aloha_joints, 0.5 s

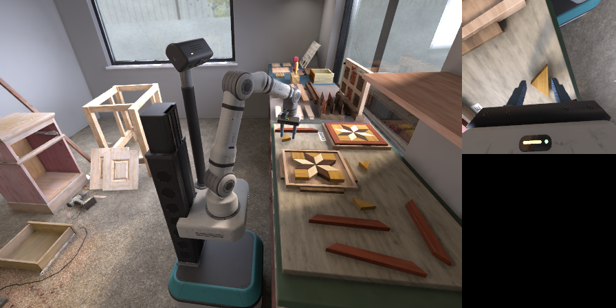R joints -50 13 103 0 65 -21, 367 362 51, 0 -1 -100, -95 32 -1, 52. Torso joints 248. Base. Camera 247 -730 630, -15 83 -54, 99 14 -5
[-0.871, 0.222, 1.795, -0.008, 1.127, -0.370, 0.47, 0.248, 0.000, 0.000, 0.000]

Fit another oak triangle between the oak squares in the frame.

[-0.871, 0.222, 1.800, -0.009, 1.122, -0.371, 0.11, 0.248, 0.000, 0.000, 0.000]
